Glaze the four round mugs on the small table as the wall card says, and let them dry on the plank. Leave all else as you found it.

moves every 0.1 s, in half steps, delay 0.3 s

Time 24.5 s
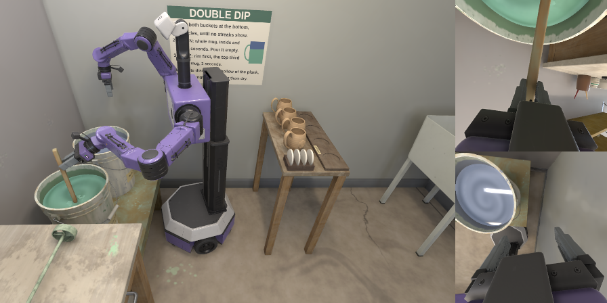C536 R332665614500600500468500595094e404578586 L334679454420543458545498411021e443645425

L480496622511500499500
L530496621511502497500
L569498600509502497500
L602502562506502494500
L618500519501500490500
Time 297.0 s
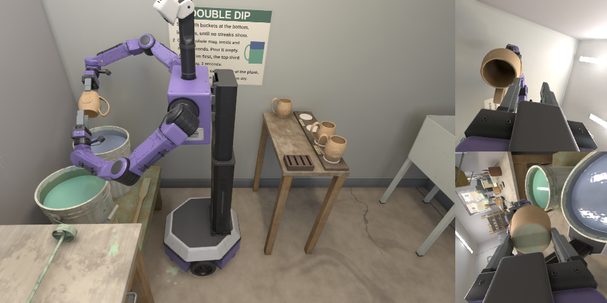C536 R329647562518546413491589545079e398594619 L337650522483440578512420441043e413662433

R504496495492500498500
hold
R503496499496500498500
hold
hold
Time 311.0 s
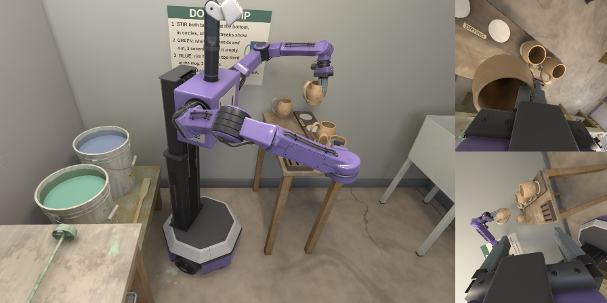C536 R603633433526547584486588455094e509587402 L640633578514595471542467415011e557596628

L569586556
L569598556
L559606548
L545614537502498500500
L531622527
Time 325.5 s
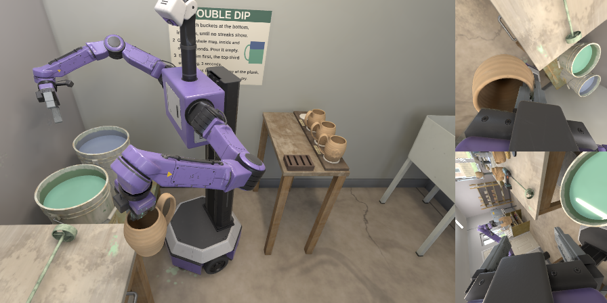C536 R329633488544547423477589540094e370587578 L443634361477594523431467564011e519619391

B500500457
R500500500 L502498501 B500500461
B500500466
R501500498 B500500469
L503498499 B500500474
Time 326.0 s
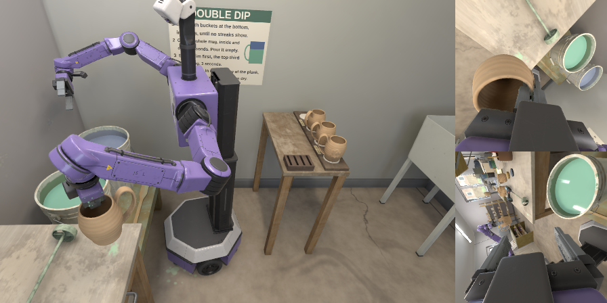C536 R325633516529547416484588544094e383587597 L415634370481594527444467576011e494619385

B500500478
B500500482
R501498498 L503498499 B500500486
B500500491
hold
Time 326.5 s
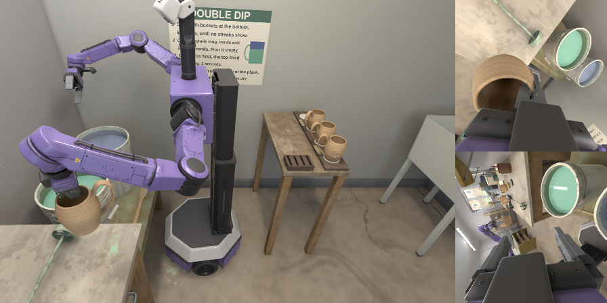C536 R326634533519547414490589545094e393587607 L398634378484594529453467582011e478620384

hold
hold
hold
hold
L475514536502504501500
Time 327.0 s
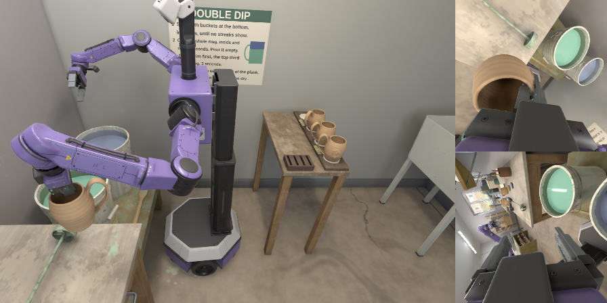C536 R326633536517547413491588546094e394587609 L395634380485594530455467583011e476620384

L450532571504508502500
L430546597506512501500
L424550605506512501500
L423550607508512502500
L425550608507510504500
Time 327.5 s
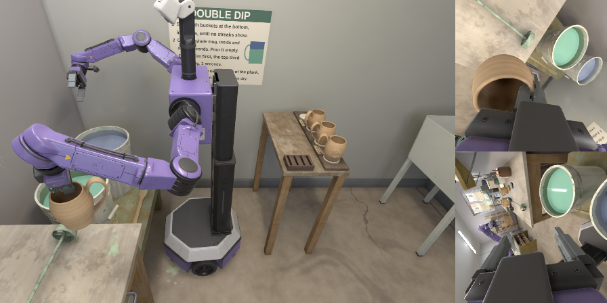C536 R326633536517547413490588546094e394587609 L392636385485594531456465583011e475619384

L426550606507510504500
L426550606507510504500
L425550608507512504500
L423550607507512504500
L423550607505512503500
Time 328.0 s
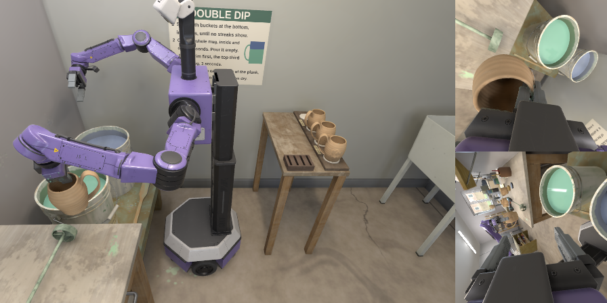C536 R326633536517547413491588546094e394587609 L374649409486591538465459584011e463612384

L426550606505512503500
L425550608507510504500e403492531
L425550608507510504500e402498538
L423550607507510504500
L423548607507512504500
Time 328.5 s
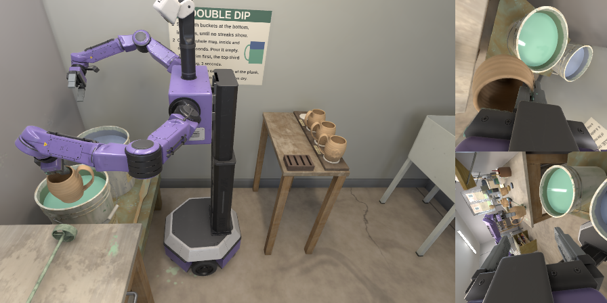C536 R326633536517547413491588546094e394587609 L360659429488589544473455585011e448607387

L425548608507512504500
L426550606507512504500
L432558598507510504500
L441568584507508504500e428546562
L457586563504504505500
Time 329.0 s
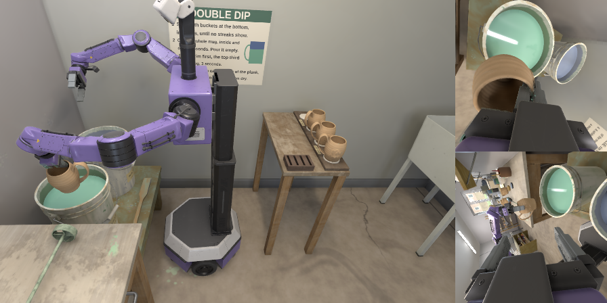C536 R326633536517547413491588546094e394587609 L344670451490586550481449584011e427607397

L470602541504502505500
L485618521504500506500
L493628510504498506500
L496634503502498505500e490578524
L498636499502498505500
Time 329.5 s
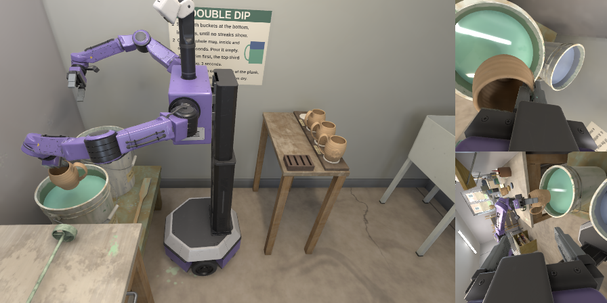C536 R326633536517547413491588546094e394586609 L332686468491583554487445582011e412616410

L500636500502498505500
L501632498499498506500
L502622496491498504500
L503610495482498504500
L501594494470498502500
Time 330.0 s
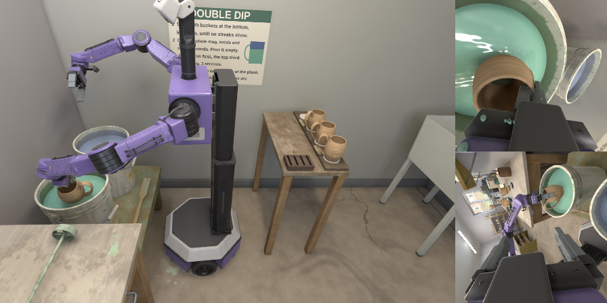C536 R326633536517547413491588546094e394587609 L330714469487581557490442581011e410633416

L502580492463498501500
L503566490459498501500
L503556490459498501500e477496545
L502544492466500501500
L501530494478500500500
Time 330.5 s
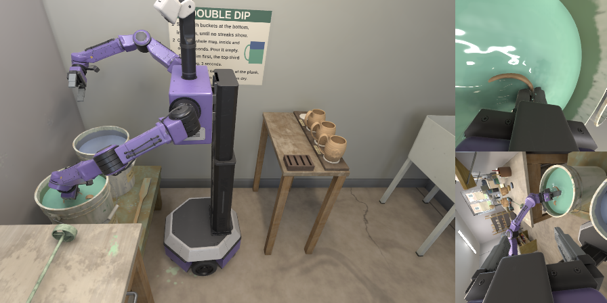C536 R326633536517547413490588546094e394587609 L330736468483588544490454588011e406641425

L502518496
L501510498496500500500
L503506499
hold
hold
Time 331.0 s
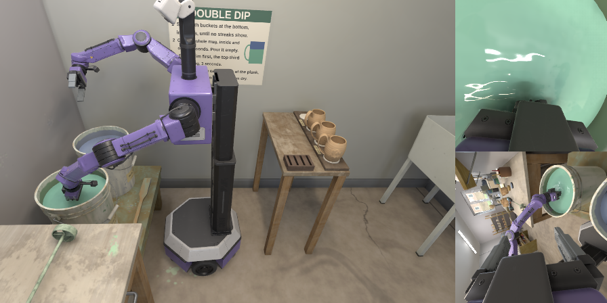C536 R326633536517547413491589546094e394587609 L330744467482596523490475596011e403640433

hold
hold
hold
hold
hold
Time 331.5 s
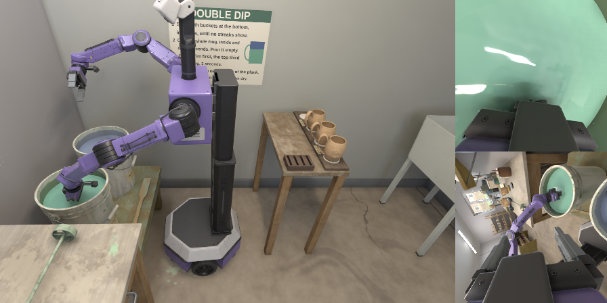C536 R326633536517547413491589546094e394587609 L330745467482596522490476597011e403640433

hold
hold
hold
hold
hold
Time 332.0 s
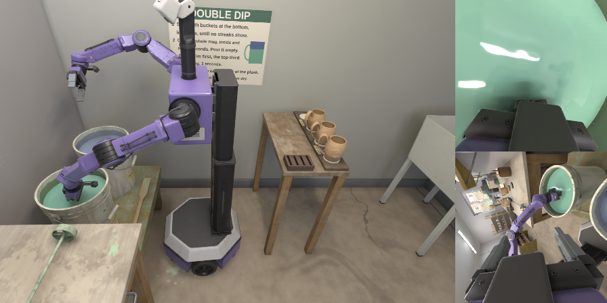C536 R326633536517547413491589546094e394587609 L330745467482596522490476597011e403640433

hold
hold
hold
hold
hold
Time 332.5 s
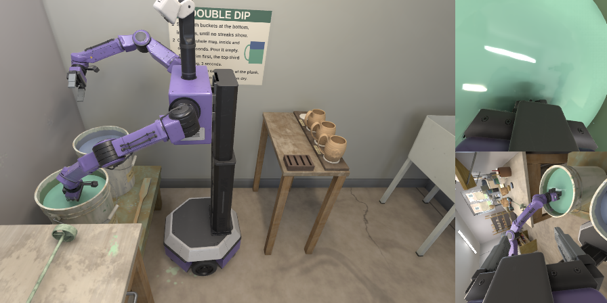C536 R326633536517547413491589546094e394587609 L330744467482596522490476597011e403640433

hold
hold
hold
hold
hold
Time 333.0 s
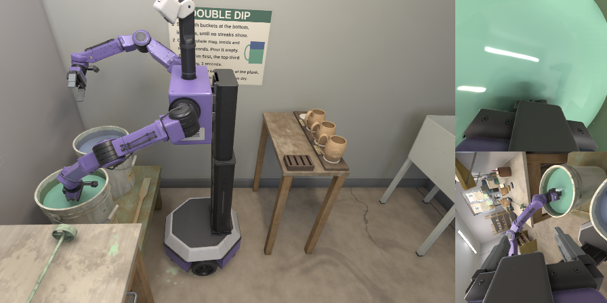C536 R326633536517547413491589546094e394587609 L330744467482596522490476597011e403640433

hold
hold
hold
hold
hold
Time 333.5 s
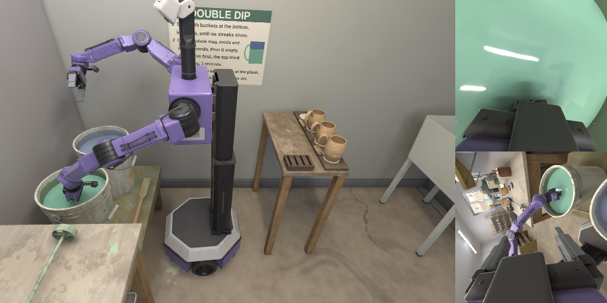C536 R326633536517547413491589546094e394587609 L330744467482596522490476597011e403640433

hold
hold
hold
L501490503514500498500
L501480507530500499500
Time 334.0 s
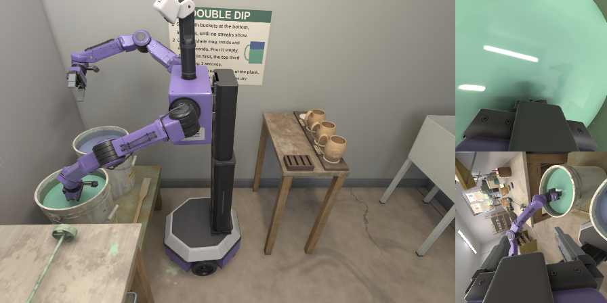C536 R326633536517547413491589546094e394587609 L330744467482596522490476597011e403640433

L500472509541500499500
L501470507543502499500
L499466506544502498500
L499464506543502499500
L498458508543502499500
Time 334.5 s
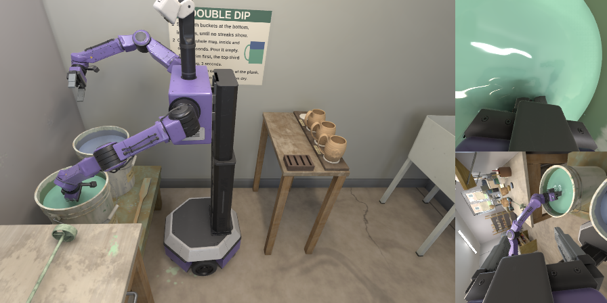C536 R326633536517547413491589546094e394587609 L331742468483592535490463592011e405642429

L500452509543502499500
L501444507543502499500
L501438507543504499500
L499436506542504501500
L499436506539504502500
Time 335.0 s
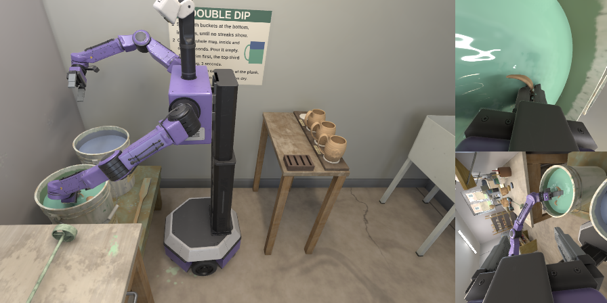C536 R326633536517547413491589546094e394587609 L331733470485574566491433573011e411649424

L497440505537502503500
L500444504532502503500
L498448504529500504500
L500448504527500505500
L498450504527500505500
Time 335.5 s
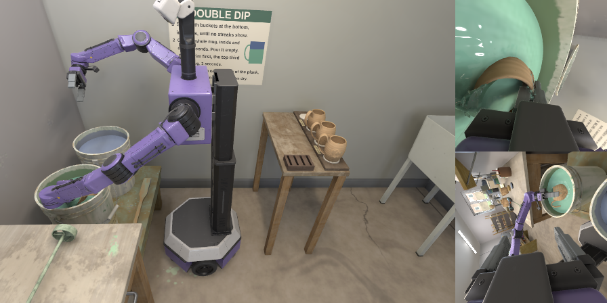C536 R326633536517547413491589546094e394587609 L331722471486553584492415552011e412651425

L501452503527500505500
L501450503527500505500
L500450504527500505500
L499450506527500505500
R503498499 L500454509527500505500
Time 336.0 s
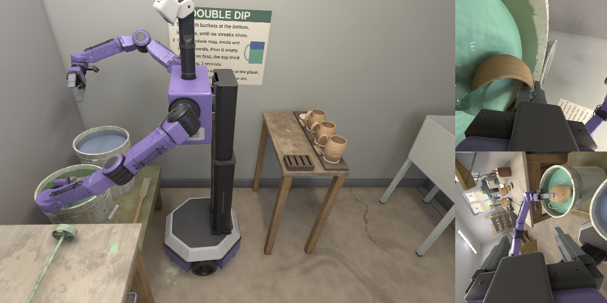C536 R326633536517547413491588546094e394587609 L331712471486534593495406534011e412653425

R502496492502500501500 L499454511527500505500
R501494480504502502500 L500456509525500504500
R501486453508504502500 L500454509527500505500
R501482436513504502500 L503456508525500504500
R504484444511504501500 L504468506519500503500
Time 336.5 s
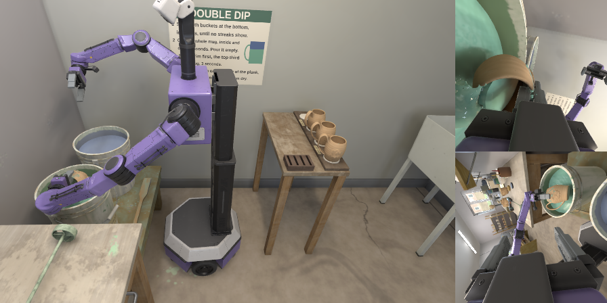C536 R326633536517547413491588546094e394586608 L330703473485516598498401516011e412654427

L503482504
L502492501
L501494503504500502500
hold
hold
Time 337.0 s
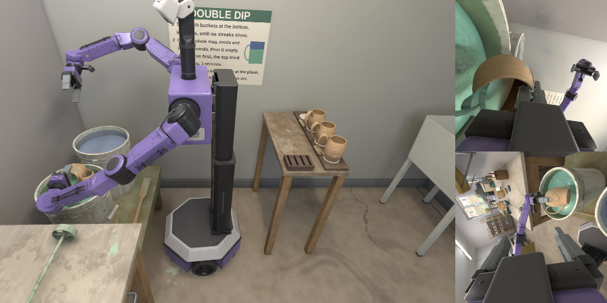C536 R326631526515552416491585552094e394582602 L330696474485502599500400502011e412655428

L503496499504500500500
hold
hold
hold
hold
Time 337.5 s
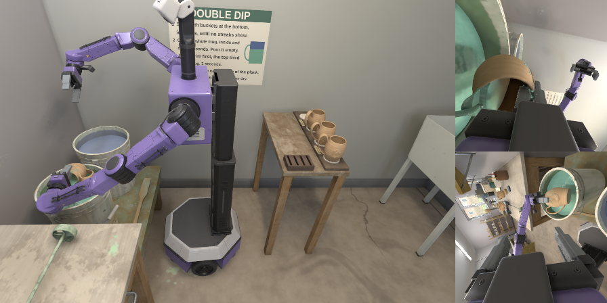C536 R326631526515552416491585552094e394582602 L330696474485500599500400500011e412655430

hold
hold
L504494502
hold
hold
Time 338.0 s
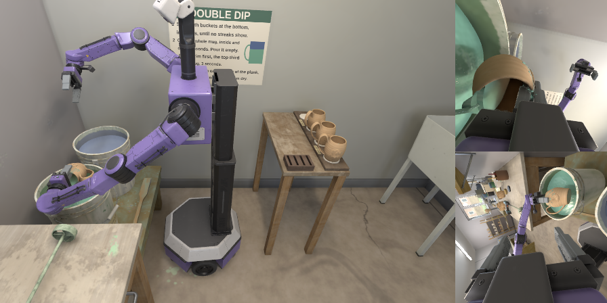C536 R326631526515552416491585552094e394582602 L330696474485500599500400500011e412655430

hold
L502494501
hold
hold
R500492473504502500500 L501480503510500503500
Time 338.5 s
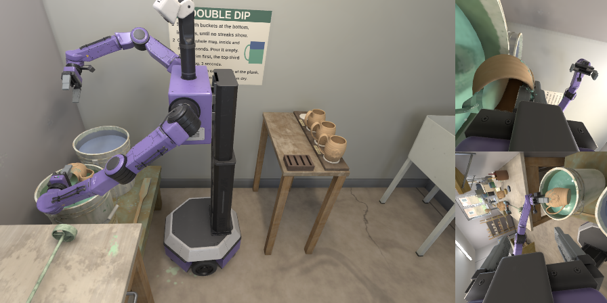C536 R326631526515552416491585552094e394582602 L330696474484500599500400500011e412655429

R499486450510502503500 L501466507519500503500
R500484444510502503500 L502454510525500504500
R502488456508502502500 L502450510527500505500
R503492477 L501446512527500505500
R502494492502502501500 L500444513527500505500
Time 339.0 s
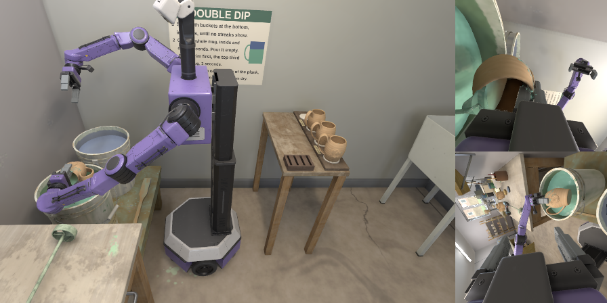C536 R325630523514554417491584553094e393581600 L330694475485496599501400496011e412655429

L500446513527500505500e503512511
L499446511529500506500e503512513
L501450507529500506500e503512513
L500448504529500504500e502508510
L503452504528500503500e501506512
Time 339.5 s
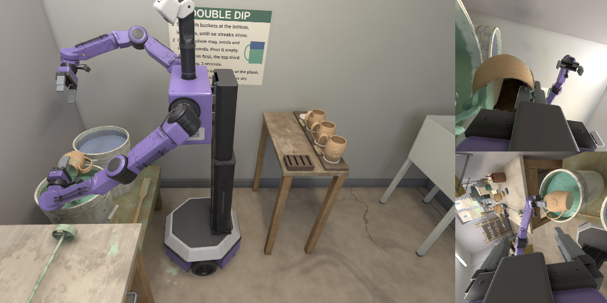C536 R325629517513557419491582557094e393579596 L330683477485477596504403478011e412657430

L502452501527500505500e500506513
L504456497527500505500
L503456495527500505500
L503456495527500505500
L502454496527500505500
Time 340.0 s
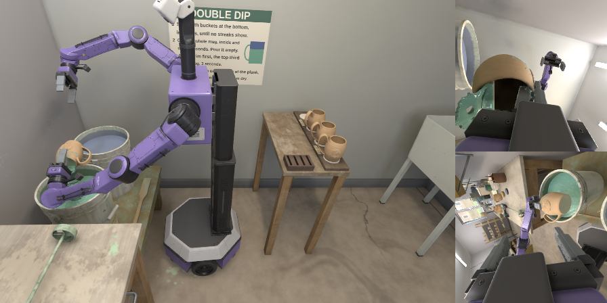C536 R325628517513557419491582557094e393579596 L330672478486457589507410458011e413659433

L503446499529500504500
L504438502529500504500
L505424507533500506500
L506412510533500506500
L507406513535500507500
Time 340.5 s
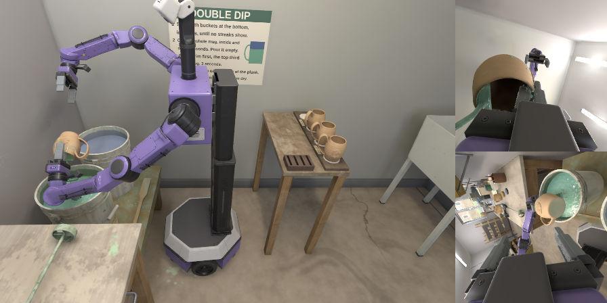C536 R325628517513557419491582557094e393579596 L330664477487442580509418443011e413660435

L509408513533502506500
L507426513527502505500e505496491
L504448509517500502500
L503470504511500501500
L502484501
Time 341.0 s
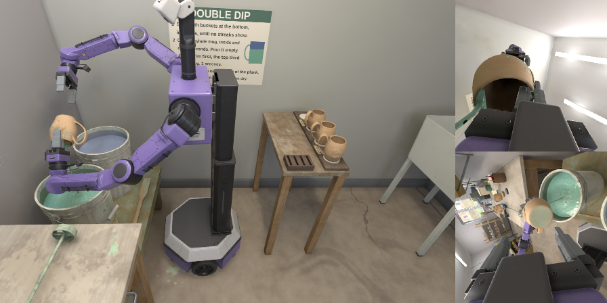C536 R326628517513557419491582557094e393579596 L331647479490424565512435425011e415662433

hold
hold
hold
hold
R504518471502502496500
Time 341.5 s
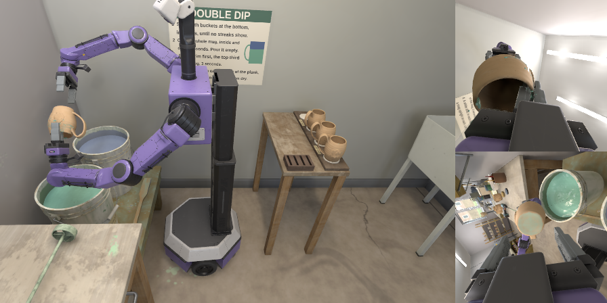C536 R326628517513557419491582557094e393579596 L331640480491419558512441420011e415661431

R506538445504502493500
R509548430504502493500
R509544435503502495500
R509536448
R508526462
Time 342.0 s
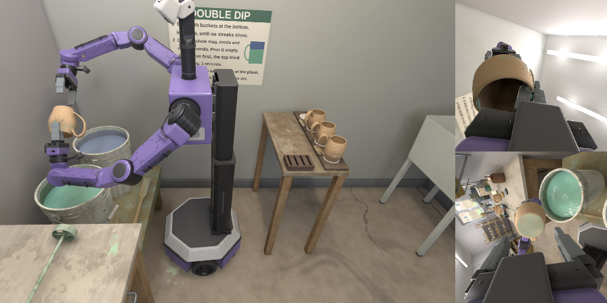C536 R326631513513558419493582557094e392580593 L331640480491419559512441420011e415661431

R506516479
hold
hold
R502498501500500500460
R502498501500500500460
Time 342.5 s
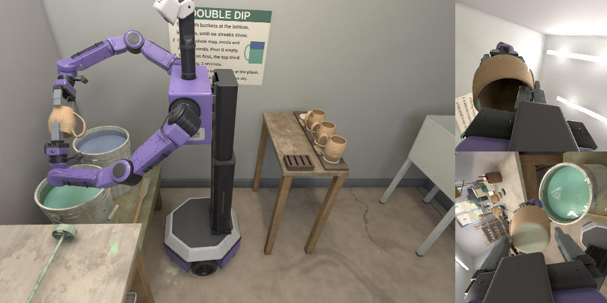C536 R327638502514558420496581558094e390583587 L331640480491419558512441420011e415661431

R502498501500500500460
R500500500500500500490
R500500500500500500490
R500500500500500500490
hold
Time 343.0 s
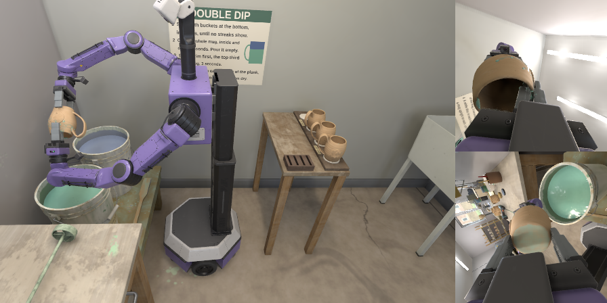C536 R327639502514558420496581558079e390583586 L331640480491420559512441420011e415661431

hold
hold
hold
L503498499500500500533
hold
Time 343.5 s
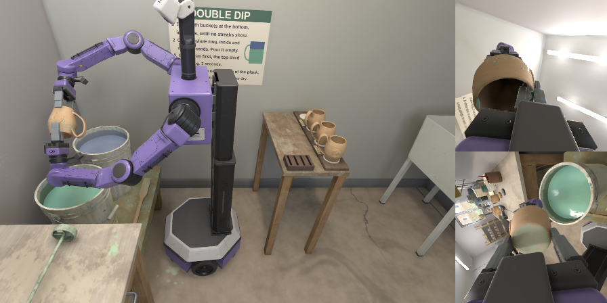C536 R327639502514558420496581558079e389583586 L331640480491420559512440421011e415661431

L502498501
R502494501
hold
hold
hold
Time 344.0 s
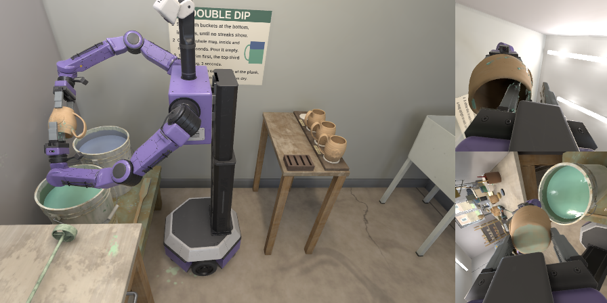C536 R327639502514559420496581559079e389583586 L331640480491420559512440421044e415661431

hold
hold
hold
L504526484501500498500
R502496501500500500500 L506550467502500496500
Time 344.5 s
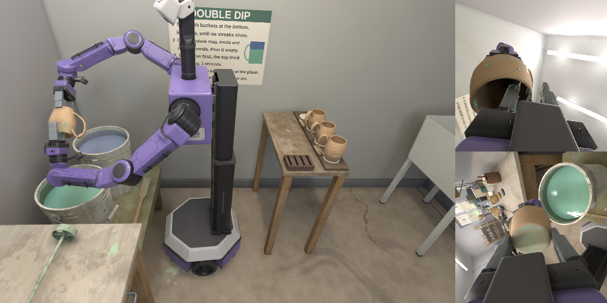C536 R327639502514559420496581559079e390583586 L331640480491420559512441421044e415661431

R502486505514500503500 L508568454503502495500
R503474511529498508500 L508566454504502493500
R505466516541498512500 L507552463
R509466518543498513500 L507534477
R508472524541498512500 L504518488503500499500
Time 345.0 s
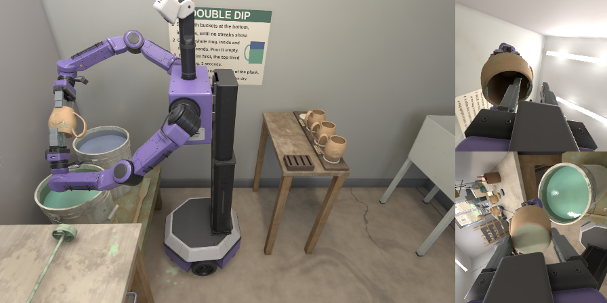C536 R327639502514561422495579561079e390582586 L332646476489419558511441420044e416663432

R506484532539498511500
R502506548536498509500 L501504498
R501526564532498507500
R501544577529498506500
R500554588527498505500
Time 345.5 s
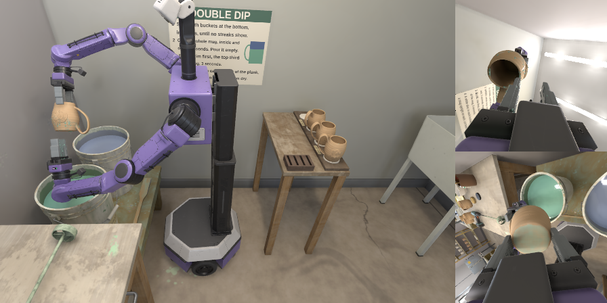C536 R329633507508583444488556582079e396572577 L333654471488419557509442419044e416664435

R500562592525498504500
R499564594525498504500
R500564592525498504500
R500566592525496504500
R500566592525496504500
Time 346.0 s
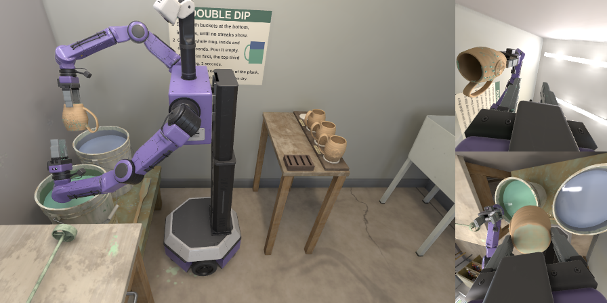C536 R328643523505593464484536592079e399569576 L333654471488418557509442419044e416664435

R500568592525498504500
R500570592525498504500
R502572589525498504500
R503578578523498503500
R503588564519498503500
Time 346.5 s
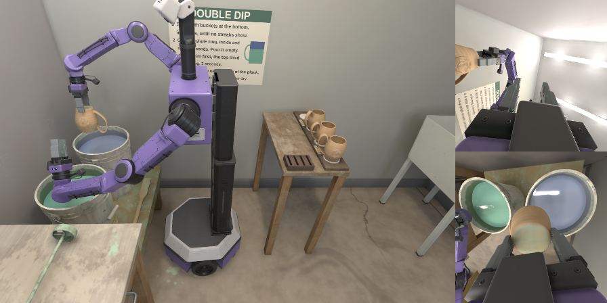C536 R328657542502598482482518597079e399569578 L333654471488419557509442419044e416664435

R502604544513498502500
R501616525
R501622512
R501622503
R503612499
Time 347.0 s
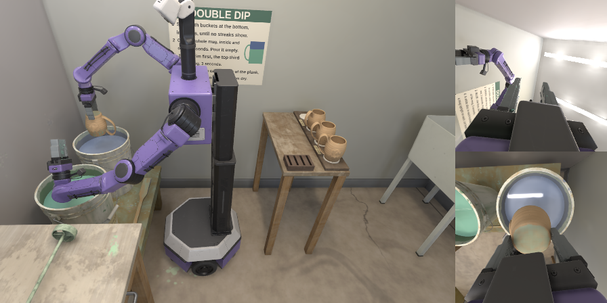C536 R328676558499600498480502598079e395573576 L333654471488419557509442419044e416664435

R503600499
R501584498
R501570498
R501550498
R503534499
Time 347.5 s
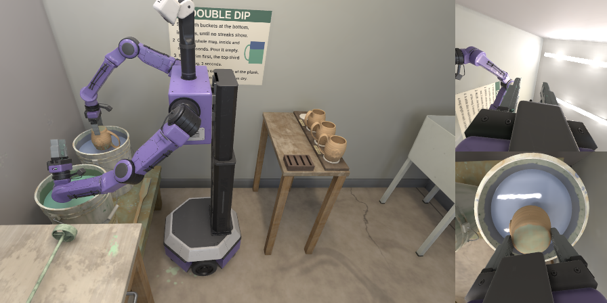C536 R328701560499600499480501598079e387587574 L333654471488419557509442419044e416664435

R501518498
hold
R500504500
hold
hold
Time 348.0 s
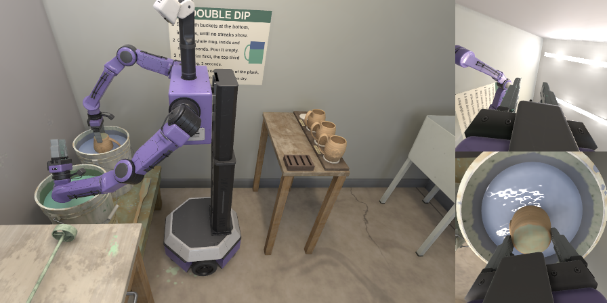C536 R328712559499600499480501598079e384595573 L333654471488418557509442419044e416664435

hold
hold
hold
hold
L497500501
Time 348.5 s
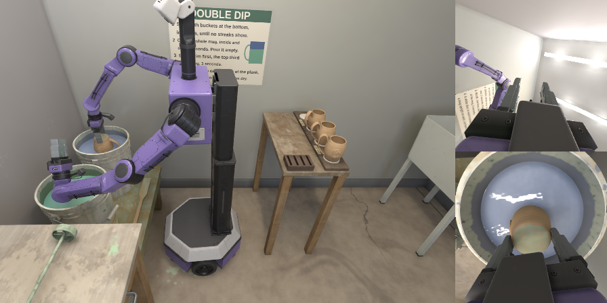C536 R328713559499600499480501598079e384596573 L333654471488418557509442419044e416664435

hold
hold
hold
hold
hold
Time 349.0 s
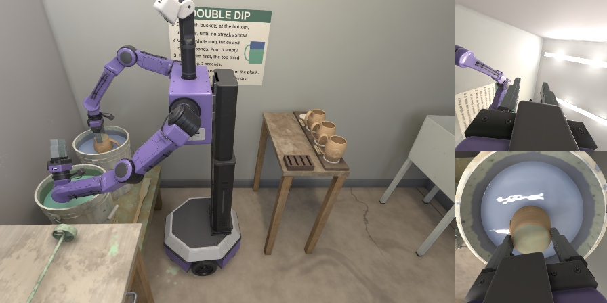C536 R328713559499600499480501598079e384596573 L332654471488418557509442419044e415664436

hold
hold
hold
hold
hold
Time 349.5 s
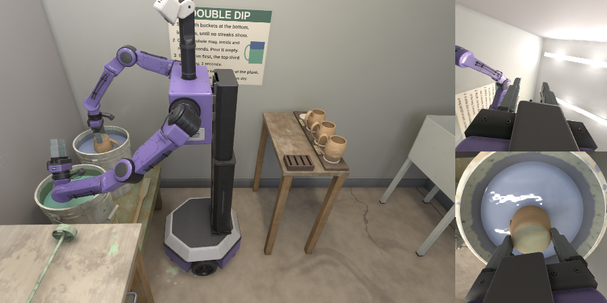C536 R328713559499600499480501598079e384596573 L332654471488418557509442419044e415664436

hold
hold
hold
hold
hold
